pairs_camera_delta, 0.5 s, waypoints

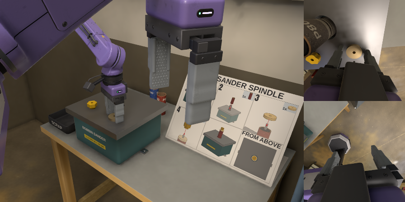R 32 -9 340, -1 89 46, 39 42 -82, 94. L -128 47 910, -1 89 46, 54 39 -75, 62. Base. Camera 624, 1 -89 -46

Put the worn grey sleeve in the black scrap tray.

R: position x=+0 y=+0 z=+0 | L: position x=+1 y=-105 z=-31 rotation rx=+0.0 ry=-1.1 rz=-0.2 | base forward=+0 left=+0 turn_left=+0.0
